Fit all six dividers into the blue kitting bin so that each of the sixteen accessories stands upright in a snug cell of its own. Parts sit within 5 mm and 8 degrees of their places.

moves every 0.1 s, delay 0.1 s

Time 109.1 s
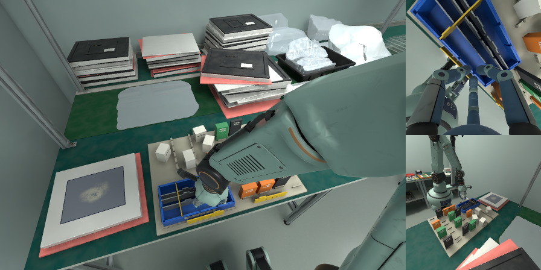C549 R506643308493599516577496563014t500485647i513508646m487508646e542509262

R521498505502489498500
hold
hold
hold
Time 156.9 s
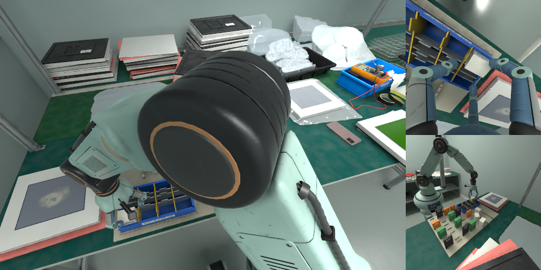C549 R440643302500600498405499467066t500459647i536521647m464520646e503528276

R516496545501482500500
R517498551501480500500
R518499554500479500500
R520499555500478499500
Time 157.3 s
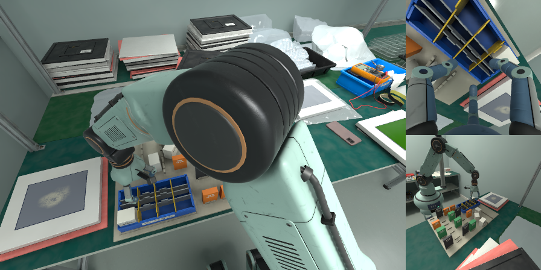C549 R446640320500600498417499445066t500459647i536521647m464520646e506529283

R520498555501478500500
R519498555501477500500
R519498556501477500500
R518499552501479500500
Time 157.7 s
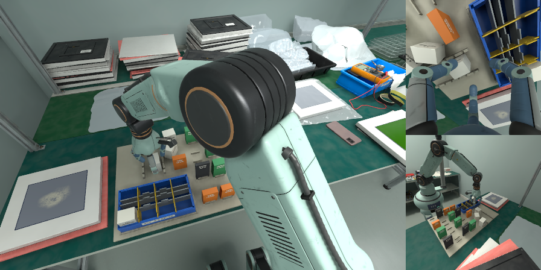C549 R455640344501600498440499420066t500459647i536521647m464520646e508535293

R516500545501482500500
R513505536501485501500
R510513528501489501500
R507518519501493500500
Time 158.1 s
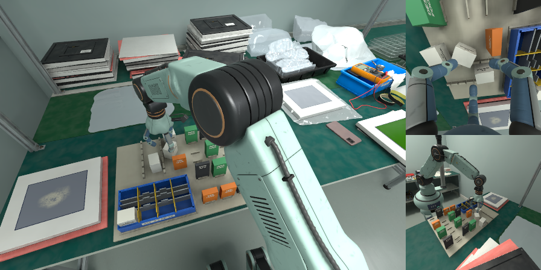C549 R462640364501600499464500407066t500459647i536521647m464520646e510543302

R503517509501496500500
R500512502
R500505500
hold
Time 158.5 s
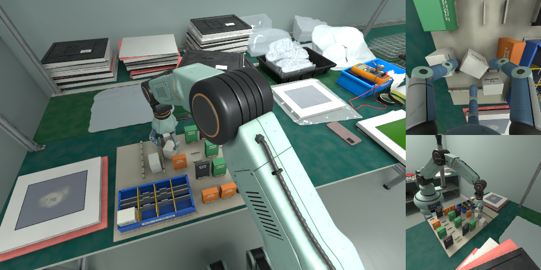C549 R464647369501600500471500404066t500459647i536521647m464520646e509547305

hold
hold
R500504500
R500509500
R500514500
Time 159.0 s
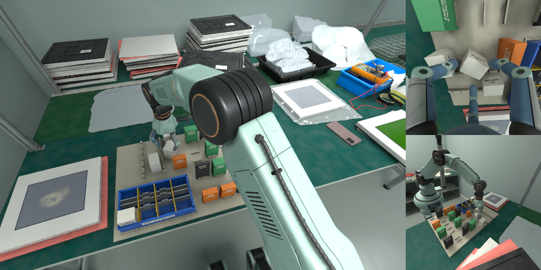C549 R464648369501600500471501404066t500459647i536521647m464520646e509548306

R500516500
R500513500
R500510501
R500506500
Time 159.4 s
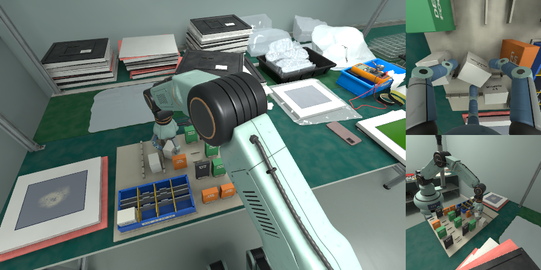C549 R464653369501600500471500404066t500459647i536521647m464520646e508550307

hold
hold
hold
Rt500505500i495497500m504498500
hold
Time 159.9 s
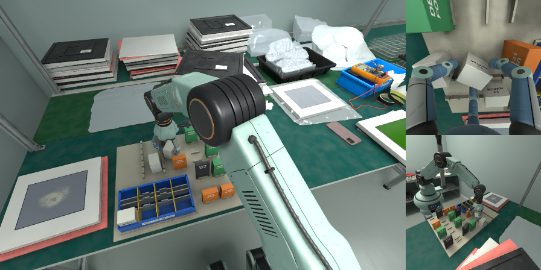C549 R464655369501600500471501404066t500459647i536521647m464520646e508551307

Rt500505500m504498500
Rt500505500i495497500m504498500
Rt500505500i495497500m504498500
Rt500505500i495497500m504498500
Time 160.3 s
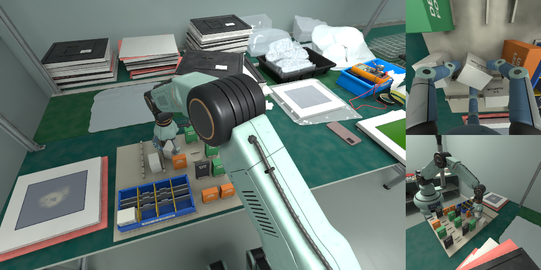C549 R464655369501600500471501404055t500465647i531518647m469518647e508551307

Rt500505500i495497500m504498500
Rt500505500i495497500m504498500
Rt500499500i499500500m501499500
Rt500503499i495497498m504497499
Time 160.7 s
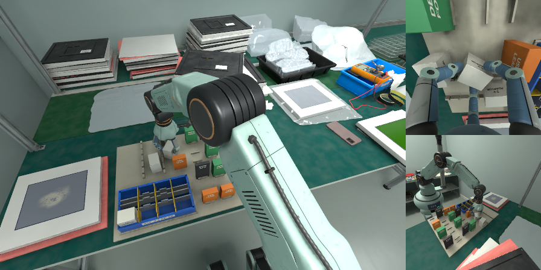C549 R464655369501600500471501404045t500470647i526515647m472516647e508551307

Rt500506498i491495496m509495497
Rt500507498
R500499500
R500494500
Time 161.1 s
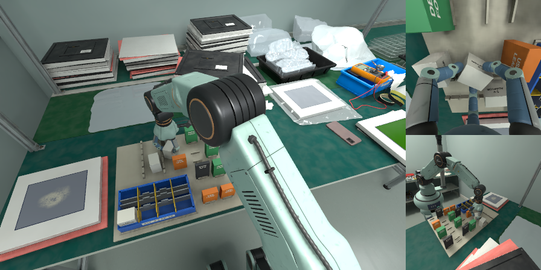C549 R464655369501600500471501404043t500471646i525514646m473515646e508551307

R500487500
R500477500
R499468500
R499463498500501500500
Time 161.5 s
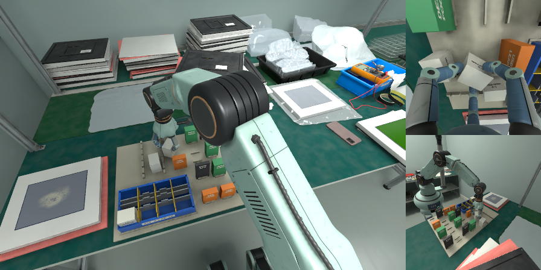C549 R464649369501600500470501404043t500471646i525514646m473515646e509548306

R499463495500502499500
R498467487500506499500
R496474477500510500500
R495485465499515500500
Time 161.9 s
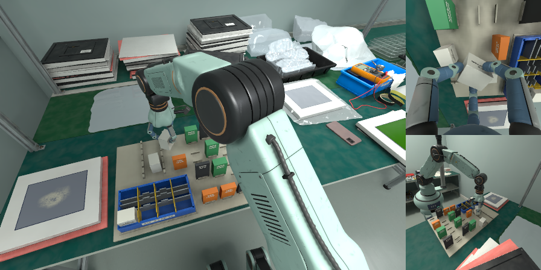C549 R464634366501600501466501406043t500471646i525514646m473515646e511541301

R493494457499518500500
R492499451500521500500
R491499445500523500500
R491499443499524500500
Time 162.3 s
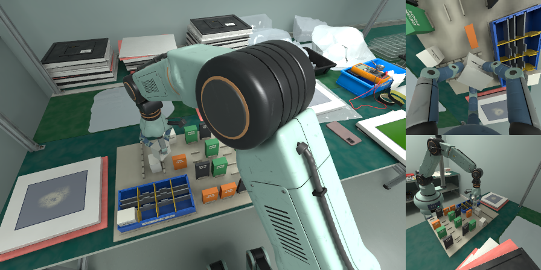C549 R461630348501600501443501418043t500471646i525514646m473515646e513531291

R492499444499524500500
R491499444499524500500
R491498446499524500500
R492500452499521500500
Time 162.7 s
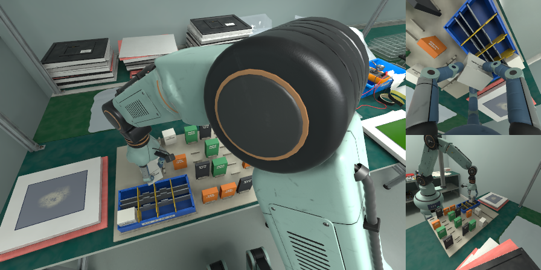C549 R457630323500600500417500444043t500471646i525514646m473515646e515523279

R494503459499518500500
R495513468499514500500
R496521478499510500500
R497521488
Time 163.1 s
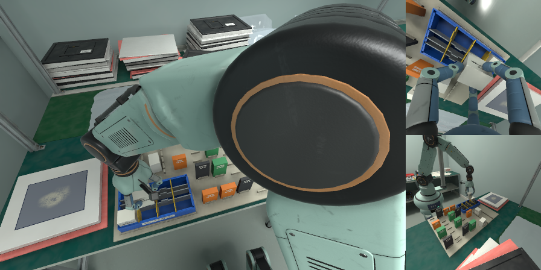C549 R454632305500600500405500469043t500471646i525514646m473515646e516520273

R499515496500502500500i492497498m509496497
R500508499
hold
hold
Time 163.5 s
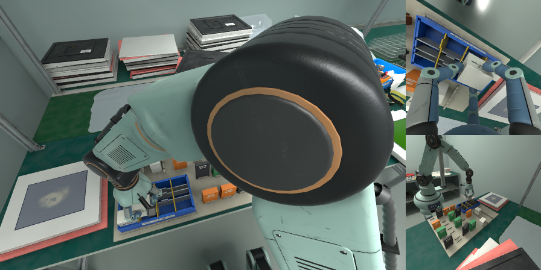C549 R453639302500600499403500474043t500471646i525514647m473515646e513521274

hold
R501504501500499500500
R502509501
R502514500500499500500
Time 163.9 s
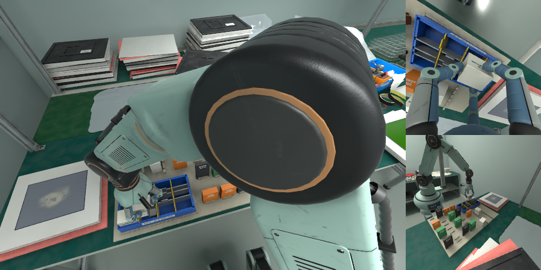C549 R453641302500600499404500473043t500471646i525514647m473515646e512522274

R501517500
R500520500
R500520500
R500517500
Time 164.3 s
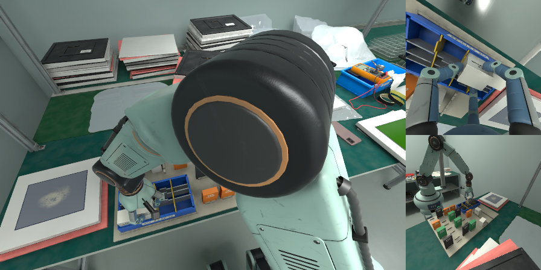C549 R453648302500600499404500472043t500471646i525514647m473515646e509524276

R501513500
R500507500
hold
hold
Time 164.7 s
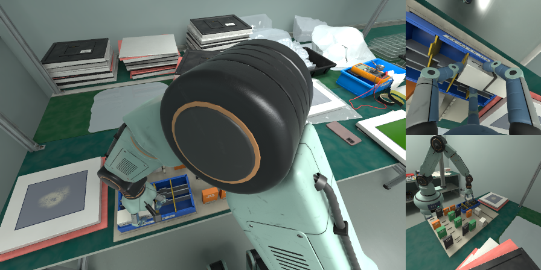C549 R453653302500600499404500472042t500471646i525514647m474515646e506527278

Rt500504498i493498498m506497498
Rt500501499i498499499m502499499
Rt500499500i501500500m499501500
Rt500497500i503502500m498502500
Rt500495500i504503500m496503500
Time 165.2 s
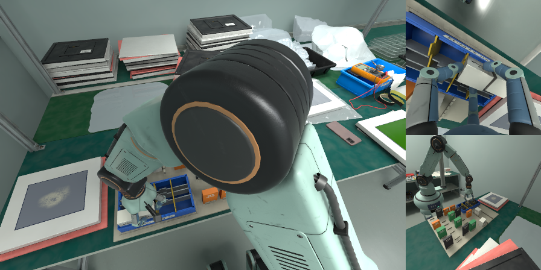C549 R453653302500600500404500472044t500470646i526514647m473515646e506527278

Rt500488500i510507499m490506500
Ri508505500m491505501
Rt500494501m496502501
R500499500
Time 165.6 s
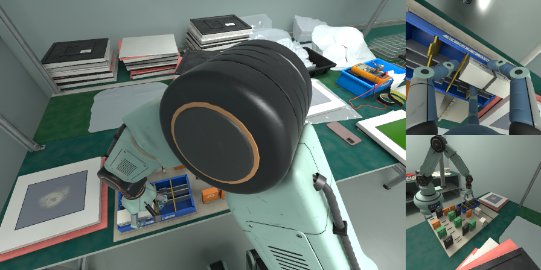C549 R453653302500600499404500472064t500460646i534520646m465520646e506527278

R500493500
R500485502
R501477508
R502473516500499500500
